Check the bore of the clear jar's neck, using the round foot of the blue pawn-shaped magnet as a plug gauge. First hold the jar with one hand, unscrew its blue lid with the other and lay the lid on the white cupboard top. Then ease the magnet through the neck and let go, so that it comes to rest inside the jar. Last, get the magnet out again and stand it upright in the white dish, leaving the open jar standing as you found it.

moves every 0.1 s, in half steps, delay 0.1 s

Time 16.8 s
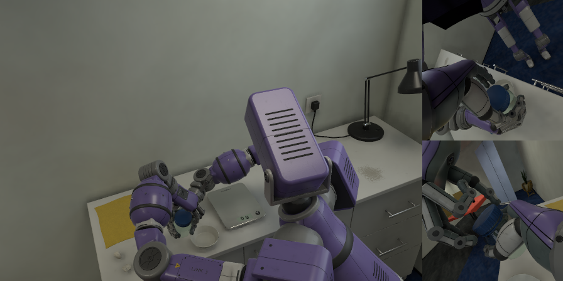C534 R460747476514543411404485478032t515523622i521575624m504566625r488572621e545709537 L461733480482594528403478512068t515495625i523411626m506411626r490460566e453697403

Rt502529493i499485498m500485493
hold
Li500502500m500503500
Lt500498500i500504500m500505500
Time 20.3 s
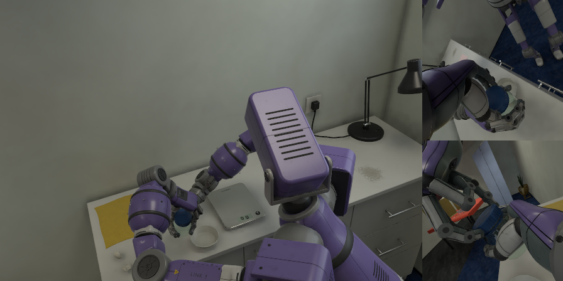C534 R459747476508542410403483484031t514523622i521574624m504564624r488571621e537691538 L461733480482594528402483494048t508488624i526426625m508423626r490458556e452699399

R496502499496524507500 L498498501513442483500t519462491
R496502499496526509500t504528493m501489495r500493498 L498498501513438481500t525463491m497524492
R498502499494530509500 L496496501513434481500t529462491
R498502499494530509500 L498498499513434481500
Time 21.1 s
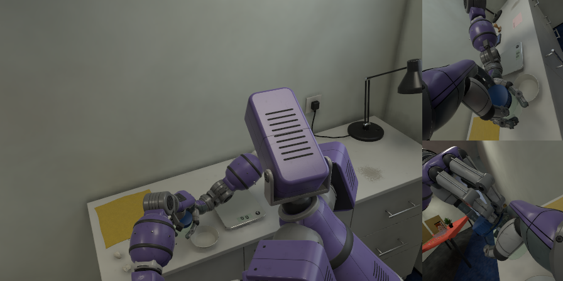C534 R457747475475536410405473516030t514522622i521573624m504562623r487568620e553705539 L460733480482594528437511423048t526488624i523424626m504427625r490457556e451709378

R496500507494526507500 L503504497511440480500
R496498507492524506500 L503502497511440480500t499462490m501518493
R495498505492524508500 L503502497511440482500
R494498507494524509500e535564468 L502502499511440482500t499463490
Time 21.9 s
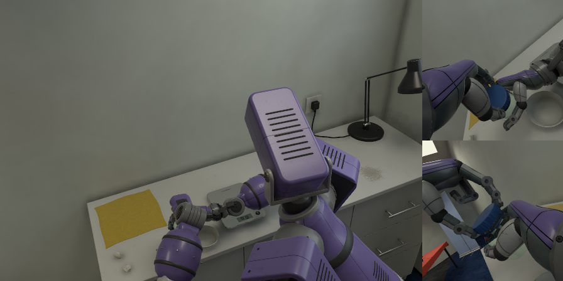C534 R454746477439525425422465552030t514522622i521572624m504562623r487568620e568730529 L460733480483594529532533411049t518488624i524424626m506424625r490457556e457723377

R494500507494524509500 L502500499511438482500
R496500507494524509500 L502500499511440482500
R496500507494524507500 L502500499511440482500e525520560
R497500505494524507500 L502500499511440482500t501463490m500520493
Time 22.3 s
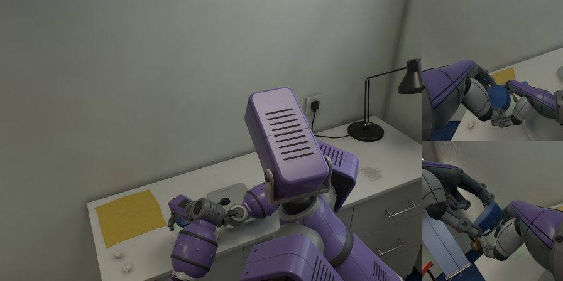C534 R453746478425518436435463566029t515522622i520572623m504561623r487568620e569735525 L460733480483594530572533439049t517488624i524424626m506424625r490457556e463731388

R497500505494524507500 L502500499509438482500
R497500505494524507500 L506498502509440482500e524500566
R497500505495518505500 L515492514509462488500e467432541
R497500503497510503500 L509496506504478493500e413354508
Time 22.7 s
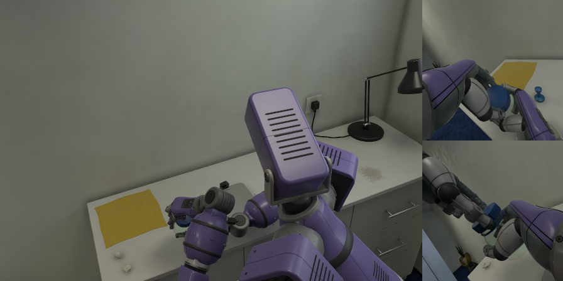C534 R452745479414512450449463577029t515522623i520572623m504561623r487568620e569741520 L461733480483594530595524479049t516488624i524424626m506424625r490457556e469734401

R494502498499506502500 L496502491500480494500e428364498
R494502498499506502500t501529493r501494498 L495500488500482494500e474434506
R498500501498506501500 L501498496502484494500e491468510
R499500504498506501500 L502498499502486494500e493468513
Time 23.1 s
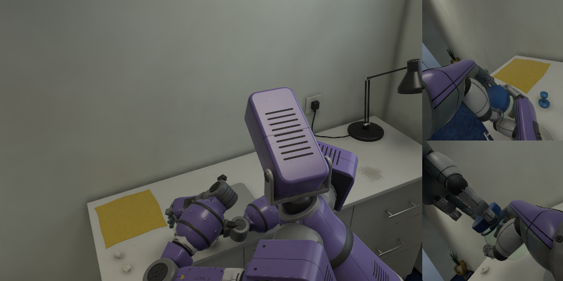C534 R451745480411510455455462581029t516522622i520572623m504561623r488568620e568743517 L461733480482594530598521495049t515488624i524424626m506423625r490457556e457711402

R497500503498506501500 L501498498502486494500e493462513
R498500501498506501500 L501498498502486494500e495462513
R497500503499508504500 L502498499502482492500e497454518
R497502505497512505500 L502498499505468489500e499434527
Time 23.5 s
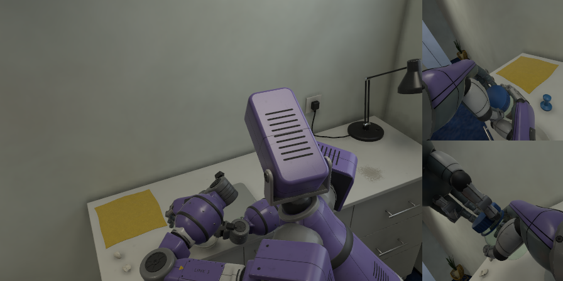C534 R451745480410509458458463583030t515522623i520572623m504561623r488568620e568745516 L460733480482594530598517505049t515488624i524424626m506423625r490457556e455704404

R497502505497516505500 L502498499505460487500e502428532
R497502503497514505500 L502496499505464489500t505463490m499521493e507448529
R498502501497510503500 L501496498504474491500e506470518
R499500502 L500500500502486494500
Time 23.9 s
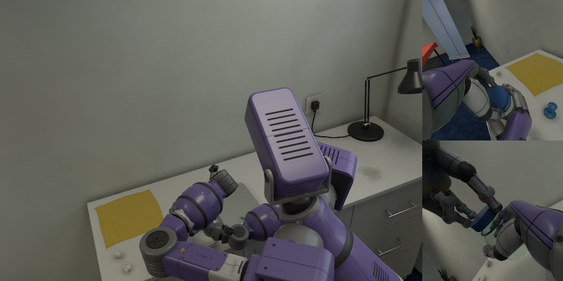C534 R451745481405505468468463588030t515522623i520572623m504561623r488568620e567749511 L461733480482594530594509532049t516488624i524424626m506424625r490457556e456691410

L500500500
hold
Lt501462490m500519494
Rt501530492i500489499m501491496 L501498498
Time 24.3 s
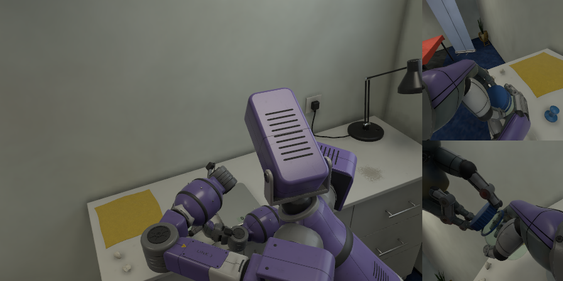C534 R451745481405504470470464588030t515522623i520572623m504561623r488568620e567749510 L461733480482594529592506538049t518489624i524424626m506425625r490457556e456690411

L501488496e499484498
R501500502 L502480494499504502500e496468493
R508500510498502499500 L498482493498512501500e493464486
R516500525495502497500 L491490496494520500500e490474477
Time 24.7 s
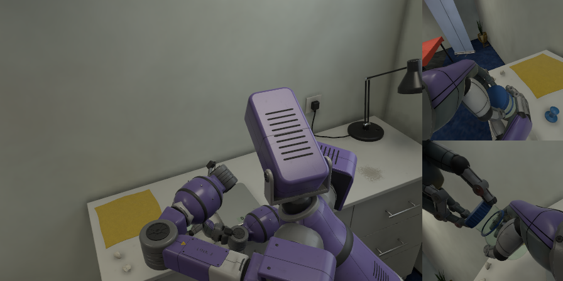C534 R451746482405504470471464589030t515522622i520573624m504562623r488568620e567749510 L461730479482594529593507535049t517488624i524424626m506425625r490457556e456686411

R525500538491504496500 L482504499492528500500e487486470
R533500548489504495500 L477516502491536502500t500462490e485492463
R534498552489504495500 L474520504491538502500e484496459
R534498552489506493500 L474518504491536502500e487498463
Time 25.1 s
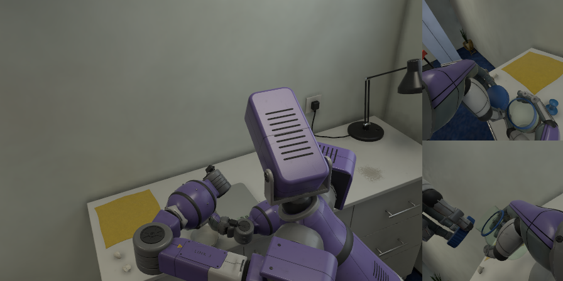C534 R457746491404505472472472592030t515522622i520573624m504562623r488568620e573745515 L457732479488596527599509512049t516488624i524424626m506424625r490457556e453682404

R534500550487506493500 L474516504491536502500e487498462
R534498550487504495500 L475518502491538502500e489498462
R534498550489504495500 L475518502491538502500
R536500553489506493500 L475520502491538502500
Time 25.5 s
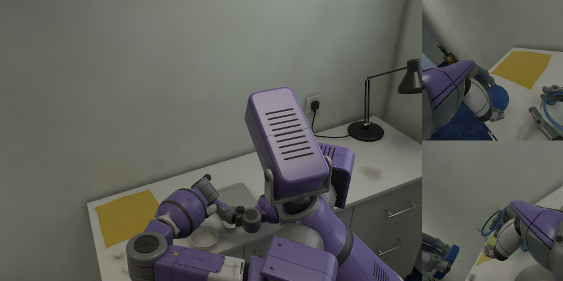C534 R465745502404507475474481595030t515522622i520573624m504562623r488568620e581737521 L452736480493597522598510483049t515488624i524424626m506424626r490457556e451682397

R534498550489506493500 L476518504492536500500
R534500550489506493500 L474518504492536500500
R532500550487506495500 L474518504491536502500e496498476
R531498547489504495500 L474518504491538502500e496496476
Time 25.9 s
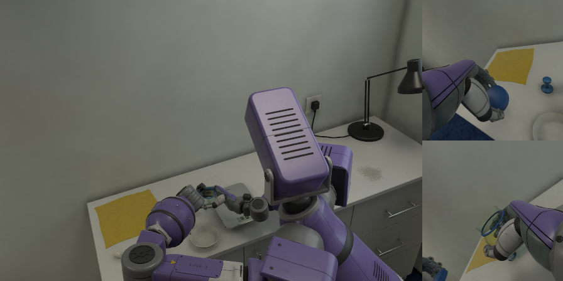C534 R472745513403510478477491597030t515522622i520573624m504562623r488568620e587725528 L446740480498599516589509456049t515488624i524424626m506424626r490457556e449683390

R522498535493502496500 L476518504493538502500e497500481
R513500522495502497500 L477528502493538502500e498506485
R506500510 L481542501491536502500
L483560502491536502500
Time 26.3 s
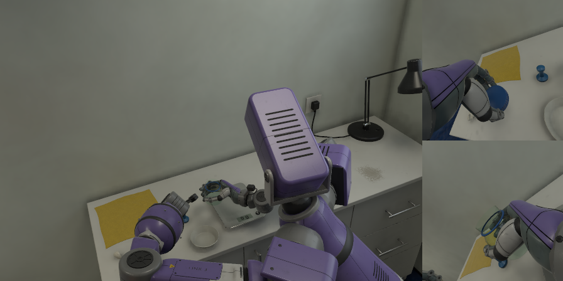C534 R477745520403512479478497598030t515522622i520573624m504562623r488568620e591716532 L441746481500599510573507432049t515488624i524424626m506424626r490457556e448683386

R500500500 L487572503491536502500
L489578501491536502500
L489578501491534502500e504526518
L491564502496526501500e504520518
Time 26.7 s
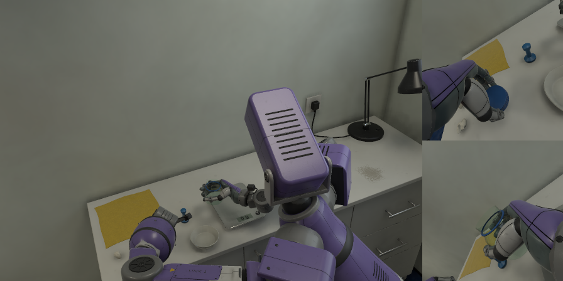C534 R477745520403512479479497598030t515522622i520573624m504562623r488568620e591715532 L439762481501600502551502414049t515488624i524424626m506424626r490457556e448689387

L494546500498514501500
L498530499498506499500
L500516500500502500500
L500510500
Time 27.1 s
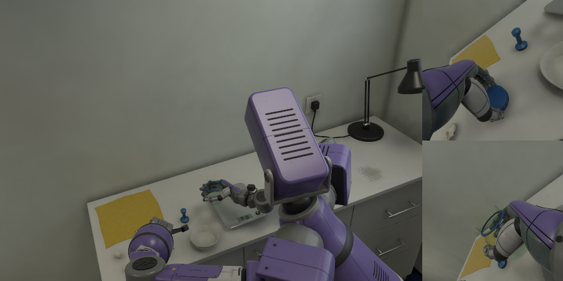C534 R477745520403512479479497598030t515522622i520573624m504562623r488568620e591715532 L437771481501600500542500409049t515488624i524424626m506424626r490457556e449693389

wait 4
L500500500500500500500
hold
Lt503462491i498521494
Rt503530492i500488498m501492497r500494498
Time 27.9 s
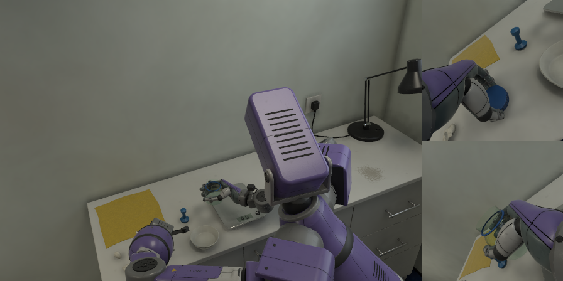C534 R477745520403512479479497598030t515522622i520573624m504562623r488568620e591715532 L437771481500600501542501409049t515489624i524425626m506424625r490457556e449694389

Lt502472495i498515496m500514496
Lt501492499i499504499m500504499
Lt500500499i500499500m500499500
Lt500501500i500498501m500498500
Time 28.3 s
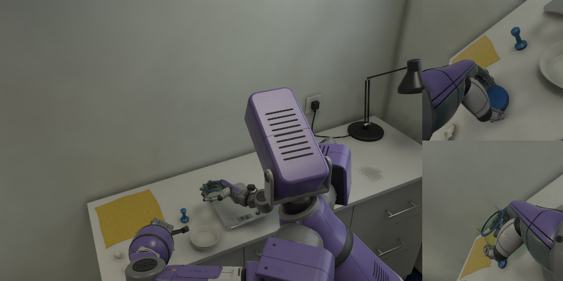C534 R477745520403512479479497598029t515522622i521572623m504562623r488568620e591715532 L437771481500600501542501409050t515490624i524425625m506425625r490457556e449694389

Lt500501500i500498500m500498500
Lt500501500i500498500m500497500
Lt500503500i500494500m500494500r500501502
Lt500506500i500489500m500487500r500501505
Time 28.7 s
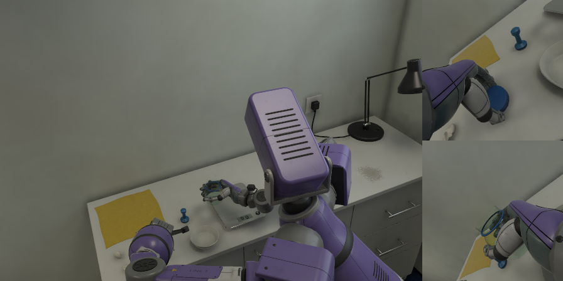C534 R477745520403512479479497598029t515522622i521572623m504562623r488568620e591715532 L437771481500600501542501409055t515492624i524422625m506422625r490457556e449694389

Lt500505501i500490500m500485500r500501505
Lt500502500m501488499r500501505
Lt500499500m501493499r500501505
Lm500501500r500501504
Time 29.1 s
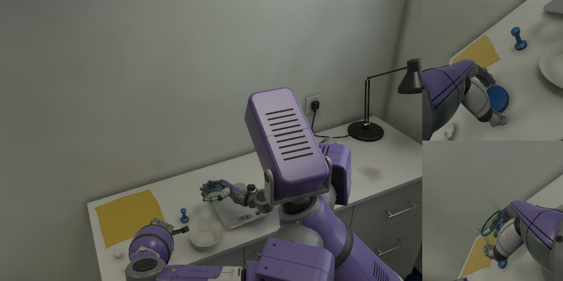C534 R477745520403512479479497598029t515522622i521572623m504562623r488568620e591715532 L437771481500600501542501409073t515498624i524411626m506407625r490458561e449694389

L500496500m500505500r500501503
L500480500
L500458500500498500500m500503500
L505436505503494497500
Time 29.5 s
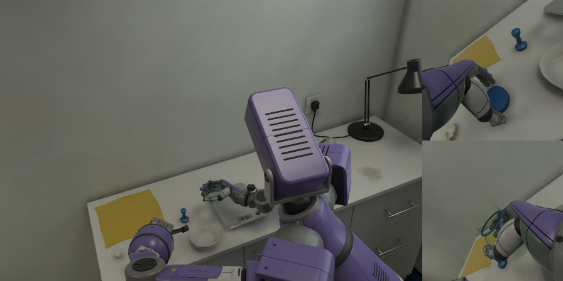C534 R477745520403512479479497598029t515522622i521572623m504562623r488568620e591715532 L437771481500600501542501409071t515496624i524411626m506409625r490460565e449693389

L509422515508488492500e498460493
L513426522514482487500
L517446529516476486500
L516468527519472484500
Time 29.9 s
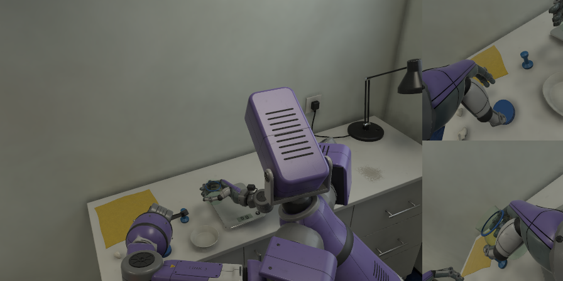C534 R477745520403512479479497598029t515522622i521572623m504562623r488568620e591715532 L439756484504600506548503412070t515496624i524411626m506410625r490460566e448686387

L516486525519474482500
L514494524521474483500
L514496524521474485500
L515496522519472484500
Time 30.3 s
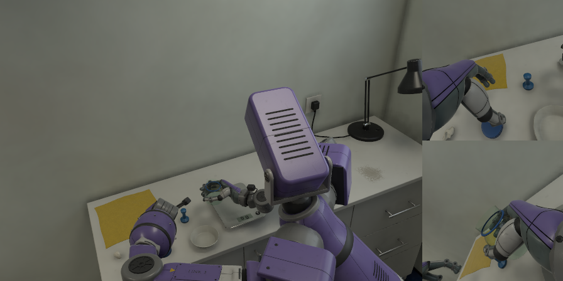C534 R477745520403512479479497598029t515522622i521572623m504562623r488568620e591715532 L443749491515596524568508427070t515496624i524411626m506410625r490460566e449690387

L515496522519472482500
L516496525521472485500e505534505
L516496525521474485500e506534508
Rt504530492i499490500r500493498 L516496525521474485500e508538508
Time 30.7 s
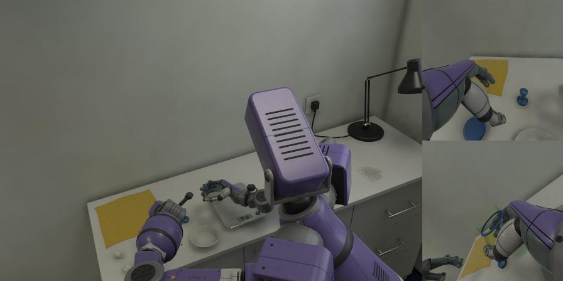C534 R477745520403512479479497598029t515522622i521572623m504562623r488568620e591715532 L446748496520590539581508442070t515496624i524411626m506410625r490460566e449698388

L515498522521472485500
L517498523519472484500
Ri499486498 L517496523519476484500
L512498518516480488500
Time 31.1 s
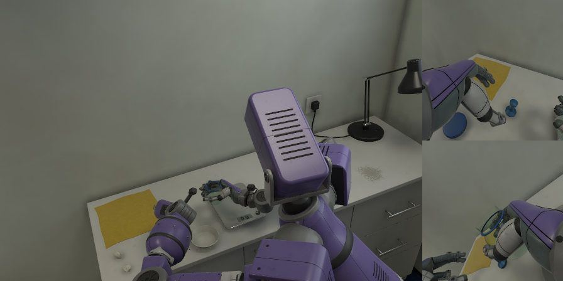C534 R477745520403512479479497598030t516522623i521574624m504562623r487568620e591715532 L450747502520579558593504463070t515496624i524411626m506410625r490460566e452706391

L508498510510486492500
L505500505505492495500
L501500502502498499500
hold
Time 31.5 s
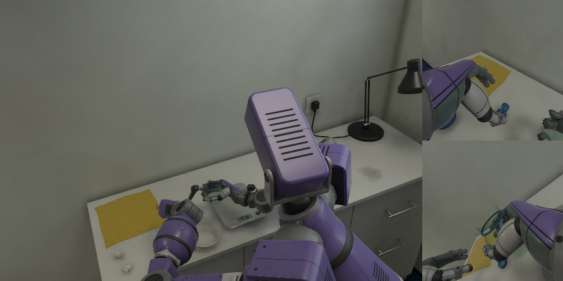C534 R477745520403512479479497598030t516522623i520573624m504562623r487568620e591715532 L452746505518572567597500474070t515496624i524411626m506410625r490460566e454712393

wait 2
Lt500502500i498497500m499507499
Lt500507501i496491500m499523490
Lt500512500i494487499m499541469
Rt502530492 Lt500513499i493488498m500537455
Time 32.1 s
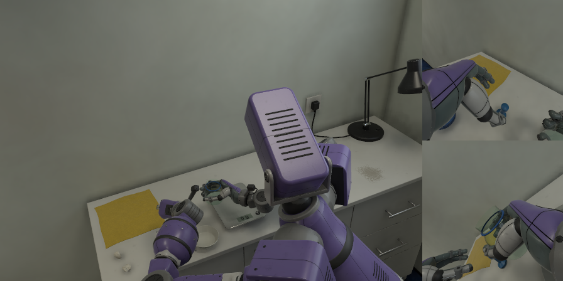C534 R477745520403512479479497598030t516522623i520573624m504562623r487568620e591715532 L452746506518572567596500474070t515499624i522407626m506420623r490460566e454712393

Lt500509498i495493498m501521463
hold
Lm501501493
hold
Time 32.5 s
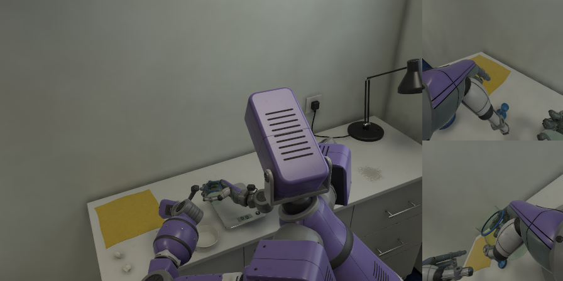C534 R477745520403512479479497598030t516522623i520573624m504562623r487568620e591715532 L452746506518572567596500474071t515511623i515395624m506456577r490460566e454712393

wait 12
Rt501530492m500492497
hold
hold
hold
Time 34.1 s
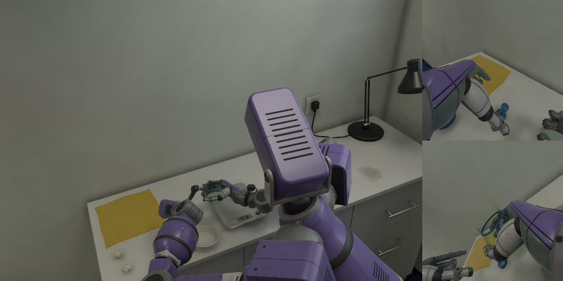C534 R477745520403512479479497598030t515522622i520573624m504562623r487568620e591715532 L452746506518572567596500474071t515512623i515395624m506457575r490460566e454712393

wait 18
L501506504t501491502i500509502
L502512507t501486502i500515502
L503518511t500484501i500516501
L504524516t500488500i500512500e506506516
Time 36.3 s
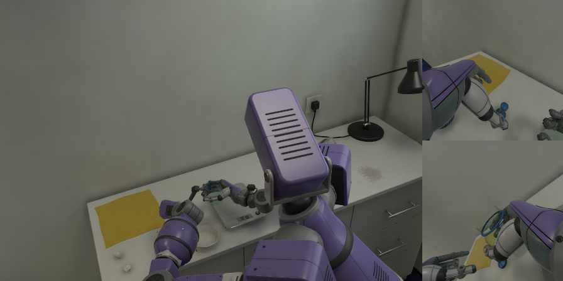C534 R477745520403512479479497598030t515522622i520573624m504562623r487568620e591715532 L452748507518572567596500474055t516502625i515406626m506457575r490460566e454713393

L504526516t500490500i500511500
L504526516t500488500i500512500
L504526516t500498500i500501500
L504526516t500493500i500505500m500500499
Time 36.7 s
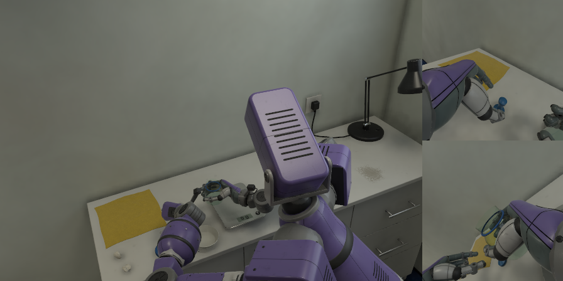C534 R477745520403512479479497598030t515522622i520573624m504562623r487568620e591715532 L453754510518572567596500474034t515488625i515421625m506457575r490460566e456715397

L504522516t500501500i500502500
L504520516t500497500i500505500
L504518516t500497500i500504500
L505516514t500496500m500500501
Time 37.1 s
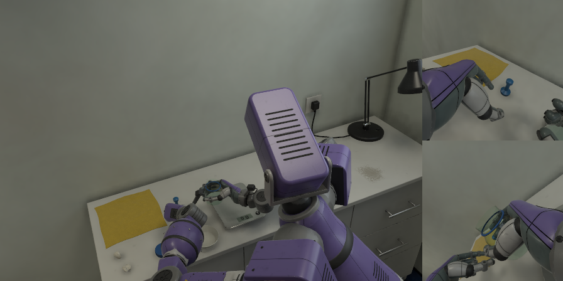C534 R477745520403512479479497598030t515522622i520573624m504562623r487568620e591715532 L454758513518572567596500474031t515486625i515423626m506457574r490460566e459718400

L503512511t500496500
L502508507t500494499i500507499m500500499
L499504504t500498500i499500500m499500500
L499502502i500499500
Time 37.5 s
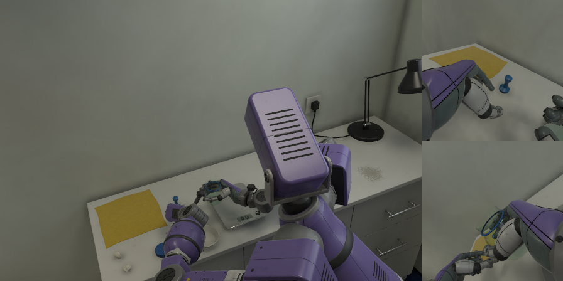C534 R477745520403512479479497598030t515522622i520573624m504562623r487568620e591715532 L455761516518572567596500474022t515480624i515429625m506457574r490460566e460720403

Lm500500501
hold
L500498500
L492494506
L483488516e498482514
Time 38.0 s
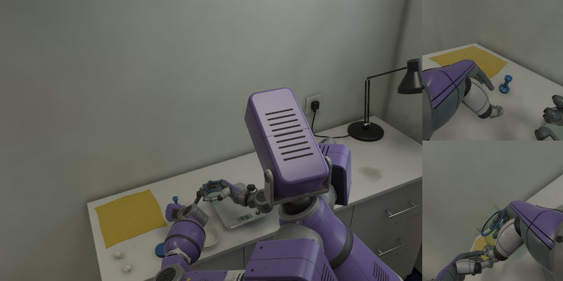C534 R477745520403512479479497598030t515522622i520573624m504562623r487568620e591715532 L455761516518572567596500474024t515481625i515426625m506457574r490460566e461720403

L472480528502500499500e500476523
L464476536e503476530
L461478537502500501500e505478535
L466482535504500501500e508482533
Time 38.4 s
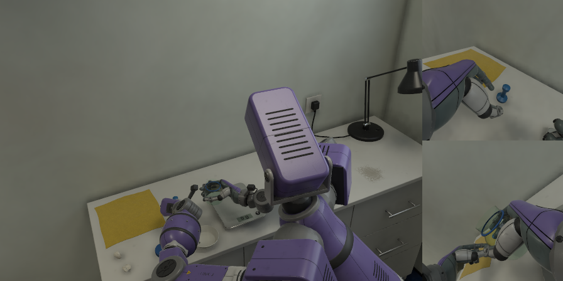C534 R477745520403512479479497598030t515522622i520573624m504562623r487568620e591715532 L450758520519571567596500474024t515481625i515426625m506457574r490460566e461715408

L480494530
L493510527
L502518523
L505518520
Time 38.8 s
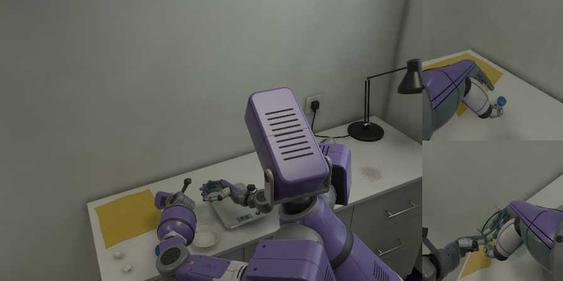C534 R477745520403512479479497598030t515522622i520573624m504562623r487568620e591715532 L444756529519570569596500473024t515481625i515426625m506457574r490460566e464713414

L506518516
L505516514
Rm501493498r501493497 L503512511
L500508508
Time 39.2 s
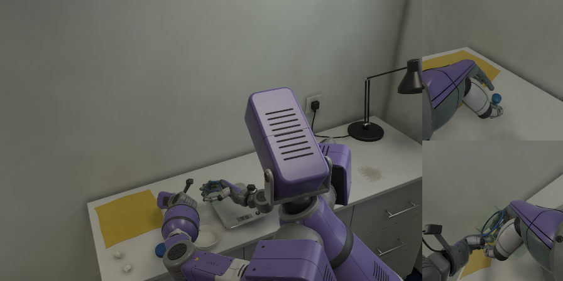C534 R477745520403512479479497598030t515522622i520573624m504562623r487568620e591715532 L446759532519570569596500473024t515481625i515426625m506457574r490460566e467715419

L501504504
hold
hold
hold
